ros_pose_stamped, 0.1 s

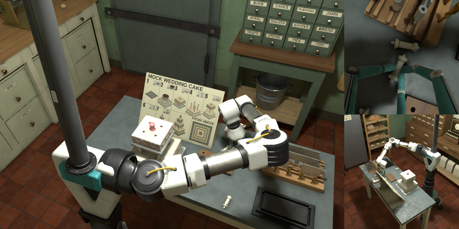R 529 -471 17, -7 -42 -91, -99 16 0, 6, tips 0 -20 198, 3 2 200, -4 1 200. Base. Camera -327 -438 1098, 66 27 -70, 35 -94 -3
pose: {position: {x: 0.5290, y: -0.4713, z: 0.0173}, orientation: {x: 0.634, y: -0.742, z: 0.140, w: 0.166}}
gripper: {position: 0.0059}
thumb: {thumb_x: 0.0000, thumb_y: -0.0199, thumb_z: 0.1983}
index: {index_x: 0.0034, index_y: 0.0015, index_z: 0.2001}
middle: {middle_x: -0.0042, middle_y: 0.0014, middle_z: 0.2000}
base: {forward: 0.0000, left: 0.0000, turn_left: 0.000}

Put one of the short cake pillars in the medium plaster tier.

pose: {position: {x: 0.5253, y: -0.4599, z: 0.0593}, orientation: {x: 0.642, y: -0.740, z: 0.120, w: 0.159}}
gripper: {position: 0.0203}
thumb: {thumb_x: 0.0000, thumb_y: -0.0052, thumb_z: 0.1936}
index: {index_x: -0.0195, index_y: -0.0111, index_z: 0.1886}
middle: {middle_x: 0.0191, middle_y: -0.0112, middle_z: 0.1885}
